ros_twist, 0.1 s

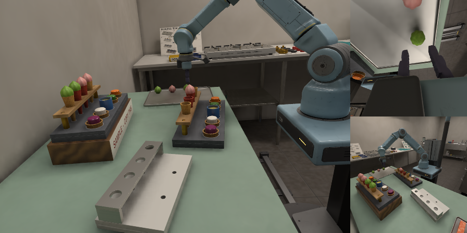R 531 -292 927, 0 0 -100, 0 -100 0, 38. Base. Camera 529 814 1186, 6 -93 -37, -100 -4 -8

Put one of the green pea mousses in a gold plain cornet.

twist: {linear: {x: -0.004, y: -0.011, z: -0.006}, angular: {x: 0.02, y: 0.01, z: 0.01}}
gripper: {position: 0.038}
cmd_vel: {linear: {x: 0.000, y: 0.000}, angular: {z: 0.00}}
